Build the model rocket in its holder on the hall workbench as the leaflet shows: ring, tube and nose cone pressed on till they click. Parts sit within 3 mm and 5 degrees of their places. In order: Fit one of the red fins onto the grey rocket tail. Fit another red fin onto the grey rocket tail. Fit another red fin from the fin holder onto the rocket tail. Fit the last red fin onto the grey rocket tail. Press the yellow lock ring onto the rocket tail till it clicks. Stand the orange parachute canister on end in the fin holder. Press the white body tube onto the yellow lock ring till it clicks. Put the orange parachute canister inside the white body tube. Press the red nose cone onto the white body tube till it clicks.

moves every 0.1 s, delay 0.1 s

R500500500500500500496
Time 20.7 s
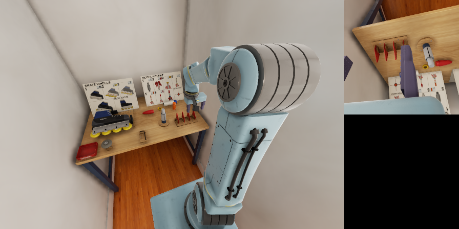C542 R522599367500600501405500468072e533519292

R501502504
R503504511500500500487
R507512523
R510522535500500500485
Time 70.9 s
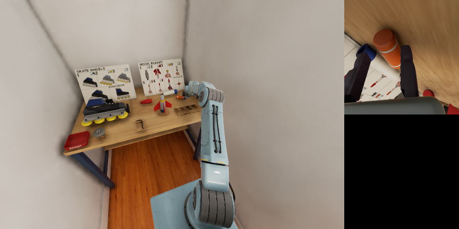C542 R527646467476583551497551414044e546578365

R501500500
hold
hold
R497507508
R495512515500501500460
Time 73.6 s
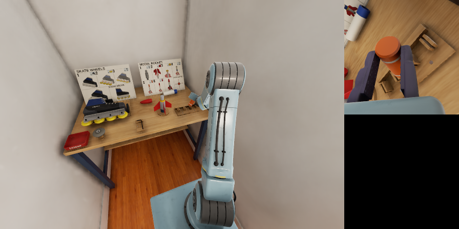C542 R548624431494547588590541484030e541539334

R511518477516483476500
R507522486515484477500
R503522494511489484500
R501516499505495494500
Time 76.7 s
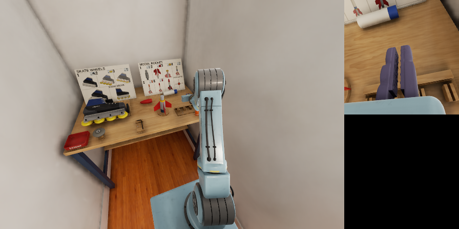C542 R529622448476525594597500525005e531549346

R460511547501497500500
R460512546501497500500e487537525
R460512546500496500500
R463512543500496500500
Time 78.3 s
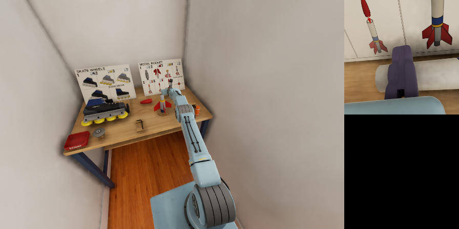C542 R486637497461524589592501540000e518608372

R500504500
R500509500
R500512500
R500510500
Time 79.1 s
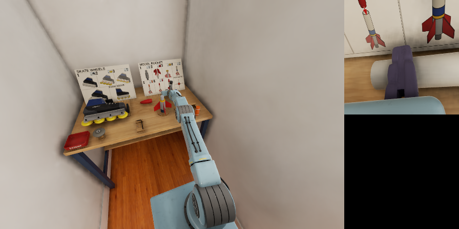C542 R487641496461524589592501540000e518608372

R506502482
R506503485499500500500
R504503489
R503504494
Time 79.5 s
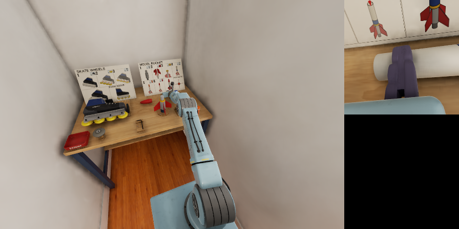C542 R489640489461523589592501540000e519595370

R501503498
R500500500
R500496500
R500491500
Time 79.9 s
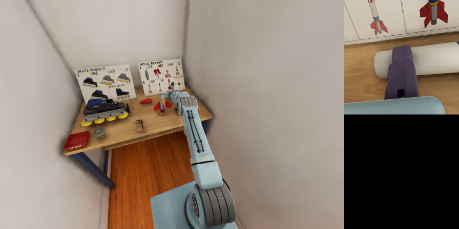C542 R490640488461524589592501540000e520592370

R501489500
hold
hold
hold
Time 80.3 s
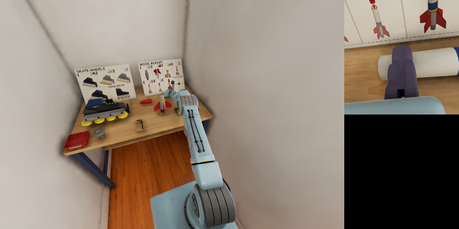C542 R490636488461524589592501540000e520590369

R497503511
R494507521
R496512522
R497512516
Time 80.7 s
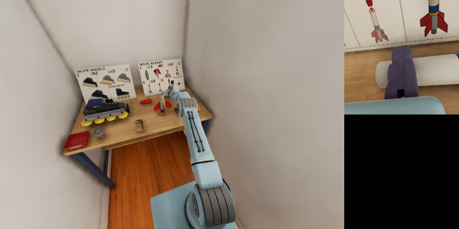C542 R489638492461525589592501540000e520598371

R498510510
R499508504
R502504497
R504503492
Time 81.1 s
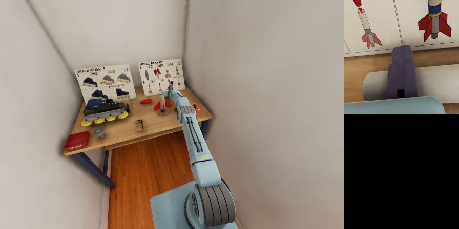C542 R488642497461524589592501540000e520610373

R505503487
R506502483
R508502480
R508502478
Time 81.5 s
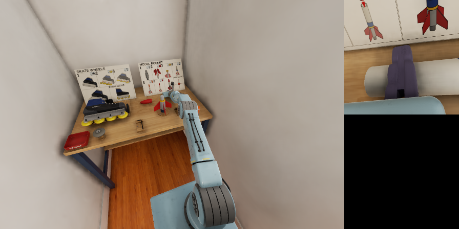C542 R490641492461524589592501540000e521599372

R509501478
R508502479
R507502483
R505503487
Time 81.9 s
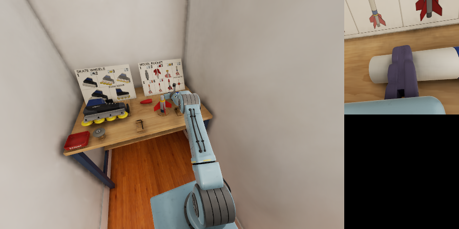C542 R493640483461523589592501540000e522586368

R503504492
hold
R500502499
R500499500
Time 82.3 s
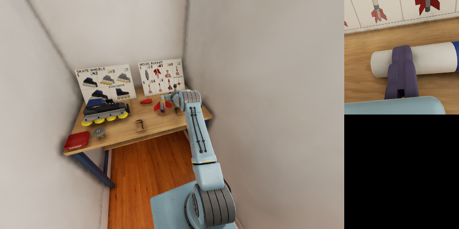C542 R494640479461523589592501540000e522583367

R500495500
R500490500
R500490500
hold
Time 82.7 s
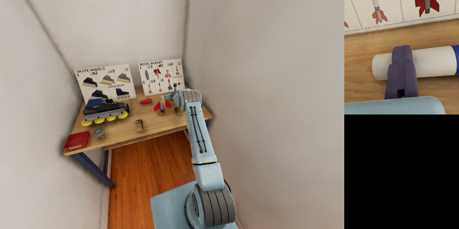C542 R494638479461524589592501540000e522581366

hold
hold
hold
hold
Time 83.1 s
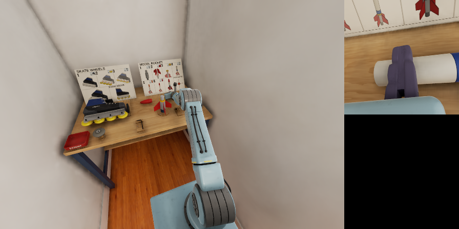C542 R494637479461524589592501540000e522580366

hold
hold
R497506511496502498500
R495512521493504496500
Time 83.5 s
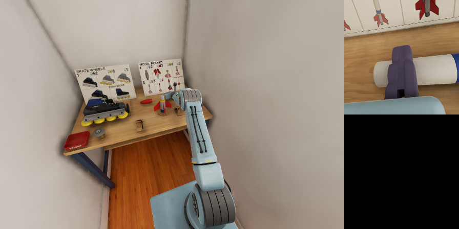C542 R494637479461524589592501540000e522580366

R495516520493503496500
R498515512494502497500
R500511506497502498500
R499507501
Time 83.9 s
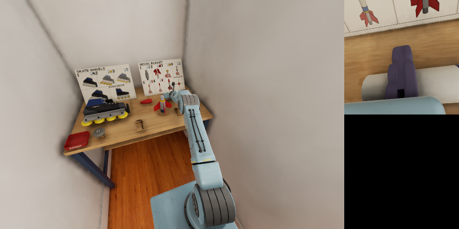C542 R493642486466535587593500536000e521590369

R501503495500500500500e502496499
R503502491e502489497
R506501487e498484494
R506499484
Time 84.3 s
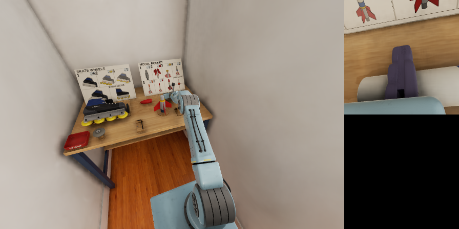C542 R493643485467536587594500535000e521589369

R507498482
R508496480
R509496479
R508496480
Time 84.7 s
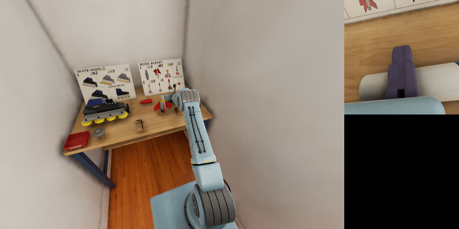C542 R496642477467536587594500535000e520579365

R507496481
R506497483
R504499487
R503499491
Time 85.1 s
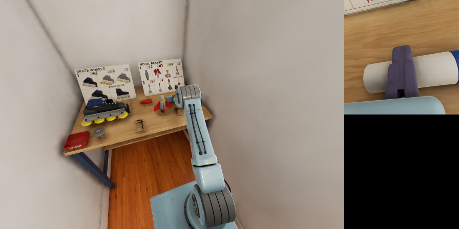C542 R499641469467536587594500535000e519572361

R502500496
R501500499
R500498500
R500494500
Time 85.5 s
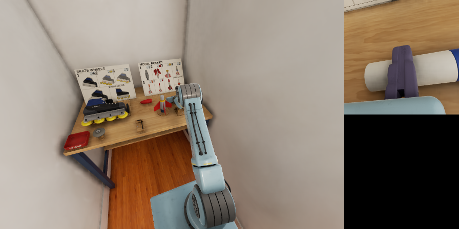C542 R500641467467536587594500535000e519570360

R500490500
R500489500
R500493500
hold
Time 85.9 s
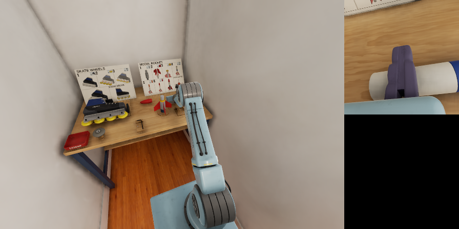C542 R500637467467536587594500535000e520568359

hold
hold
hold
hold
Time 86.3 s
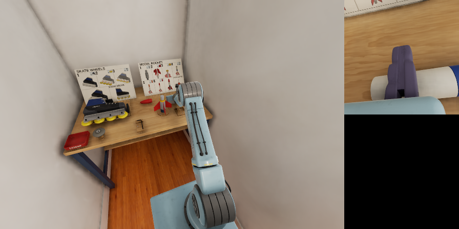C542 R500637467467536587594500535000e520567359

R505497498489512507514
R510495496479524515530
R513494493475529518500
R517498492474529518537
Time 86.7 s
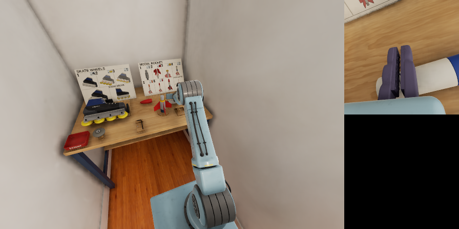C542 R502635466477546586597515518009e519564357

R517499490475528517500
R516500489474529517518e505499500
R515504488474529517500
R514506488474528517500
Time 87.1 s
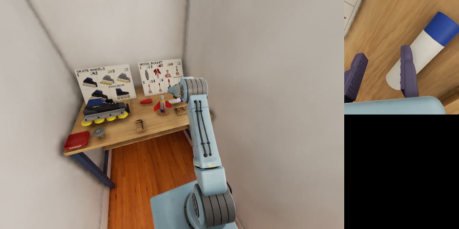C542 R509635462495573568586537466052e522561355

R515507489474528517500
R512508489475528517500
R508511492479524514500
R503512495484517511500
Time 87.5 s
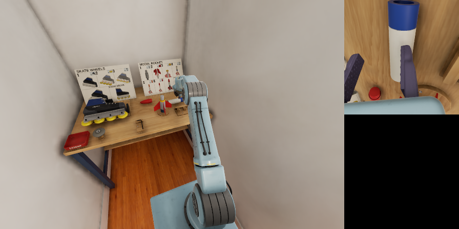C542 R515638457495593538552534422054e525568360

R500509497491509506500
R500503499497503502500
hold
hold
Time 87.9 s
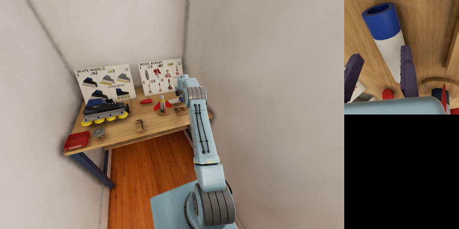C542 R516641456491597524535526410054e526575364

hold
hold
R500508501
R499517502
R499521503
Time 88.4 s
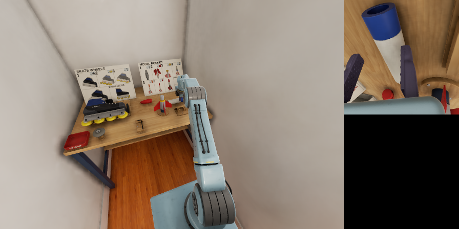C542 R516642456490597524536526410054e526576364

R499517503
R499510502
hold
hold
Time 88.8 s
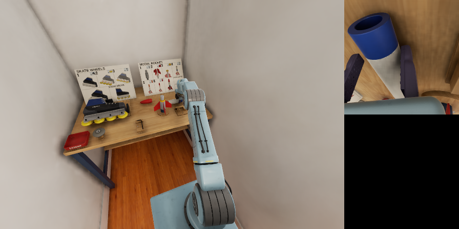C542 R515650457490597524536526410054e526580366

R501500500500500500460
R501500500500500500460
R500500500500500500460
R500500500500500500460
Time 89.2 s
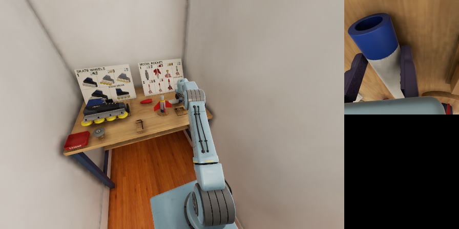C542 R515649457490597524536526410042e526580366

R500500500500500500490
R500500500500500500490
R500500500500500500490
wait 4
R498485499498500505500
